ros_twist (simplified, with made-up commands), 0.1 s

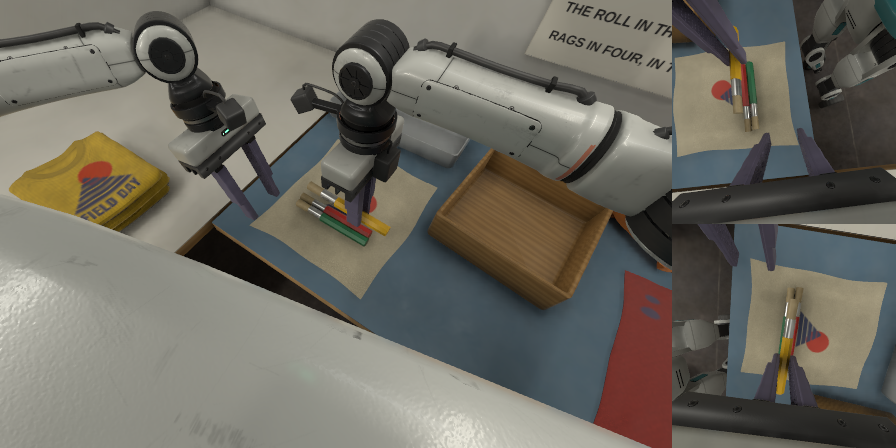R 415 98 83, 0 -2 -100, 97 -22 0, 17. L 380 270 77, -2 -26 -97, -98 20 -3, 49. Base. Head 22 58. Camera 134 26 509, 49 20 -85, 37 -93 0

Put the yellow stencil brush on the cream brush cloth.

right_twist: {linear: {x: 0.030, y: 0.066, z: -0.040}, angular: {x: -0.11, y: 0.02, z: 0.04}}
right_gripper: {position: 0.014}
left_twist: {linear: {x: 0.000, y: 0.000, z: 0.000}, angular: {x: 0.00, y: 0.00, z: 0.00}}
left_gripper: {position: 0.049}
cmd_vel: {linear: {x: 0.000, y: 0.000}, angular: {z: 0.00}}
head: {pan: 0.00, tilt: 0.00}
